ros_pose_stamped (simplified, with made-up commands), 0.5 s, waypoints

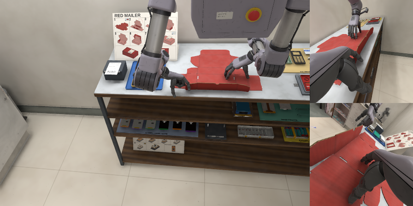R 306 -122 15, 2 3 -100, -2 100 3, 96, tips 15 -14 122, 26 105 124, 5 108 125, -16 107 121, -40 103 103. L 148 193 37, -32 -25 -91, -62 79 0, 51, tips 15 -1 125, 25 -91 126, 5 -44 74, -11 -40 66, -27 -38 60. Base. Camera -864 128 987, 69 15 -71, 12 -99 -9
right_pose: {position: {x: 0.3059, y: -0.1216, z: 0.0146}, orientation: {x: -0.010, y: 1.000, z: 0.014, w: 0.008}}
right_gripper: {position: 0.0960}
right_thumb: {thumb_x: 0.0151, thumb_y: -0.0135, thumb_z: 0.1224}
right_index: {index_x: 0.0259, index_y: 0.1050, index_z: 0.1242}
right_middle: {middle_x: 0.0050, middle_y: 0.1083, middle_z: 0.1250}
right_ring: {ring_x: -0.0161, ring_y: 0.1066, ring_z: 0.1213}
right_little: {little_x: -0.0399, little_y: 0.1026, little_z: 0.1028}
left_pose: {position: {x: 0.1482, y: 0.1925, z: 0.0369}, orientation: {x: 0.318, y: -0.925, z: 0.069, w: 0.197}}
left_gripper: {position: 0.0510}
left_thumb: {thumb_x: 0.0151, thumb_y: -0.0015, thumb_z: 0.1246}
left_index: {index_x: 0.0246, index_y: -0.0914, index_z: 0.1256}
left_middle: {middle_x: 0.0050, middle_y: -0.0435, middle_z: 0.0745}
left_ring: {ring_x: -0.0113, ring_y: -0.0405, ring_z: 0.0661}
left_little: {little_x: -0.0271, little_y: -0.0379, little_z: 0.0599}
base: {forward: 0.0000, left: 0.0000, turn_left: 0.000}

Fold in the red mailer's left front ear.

right_pose: {position: {x: 0.3017, y: -0.1213, z: 0.0020}, orientation: {x: -0.007, y: 1.000, z: -0.013, w: 0.000}}
right_gripper: {position: 0.0890}
right_thumb: {thumb_x: 0.0150, thumb_y: -0.0085, thumb_z: 0.1236}
right_index: {index_x: 0.0260, index_y: 0.1051, index_z: 0.1242}
right_middle: {middle_x: 0.0050, middle_y: 0.1035, middle_z: 0.1280}
right_ring: {ring_x: -0.0164, ring_y: 0.1073, ring_z: 0.1210}
right_little: {little_x: -0.0398, little_y: 0.1026, little_z: 0.1029}
left_pose: {position: {x: 0.2138, y: 0.1716, z: 0.0255}, orientation: {x: 0.319, y: -0.925, z: 0.067, w: 0.196}}
left_thumb: {thumb_x: 0.0153, thumb_y: -0.0014, thumb_z: 0.1246}
left_index: {index_x: 0.0249, index_y: -0.0905, index_z: 0.1251}
left_middle: {middle_x: 0.0050, middle_y: -0.0435, middle_z: 0.0746}
left_ring: {ring_x: -0.0113, ring_y: -0.0402, ring_z: 0.0654}
left_little: {little_x: -0.0268, little_y: -0.0375, little_z: 0.0595}
